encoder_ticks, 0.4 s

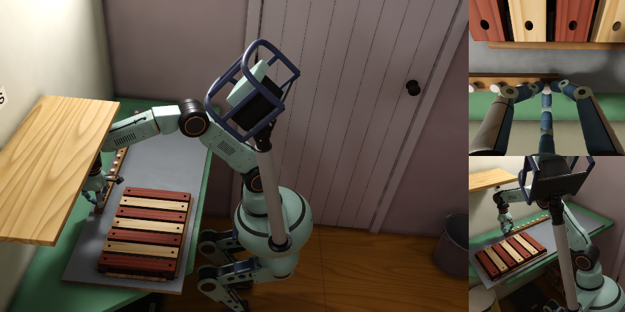R joints -15 22 72 -4 73 -39, 553 132 59, 0 0 -100, 58 81 0, 11, tips 0 -14 146, 12 7 146, -11 6 146. Torso joints 56. Base. Camera 182 1256 1262, -7 -76 -65, -100 3 6
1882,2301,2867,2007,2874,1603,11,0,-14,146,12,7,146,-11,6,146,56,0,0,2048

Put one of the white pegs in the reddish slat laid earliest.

1863,2275,2858,2003,2910,1620,0,0,-5,141,-1,0,140,1,-1,139,56,0,0,2048
